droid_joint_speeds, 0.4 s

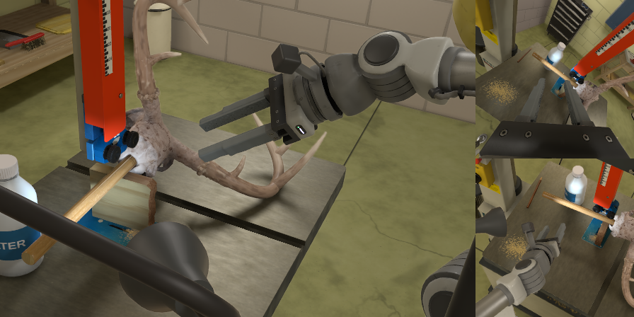R joints -16 -35 12 138 55 32 94, 276 264 288, 51 66 -55, 86 -35 38, 39. Torso joints 428. Camera -325 532 660, 76 -39 -52, -41 -91 8

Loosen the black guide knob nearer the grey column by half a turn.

[-0.08, 0.41, 0.34, 0.11, 0.06, -1.19, -0.20, 0.51, 0.000]
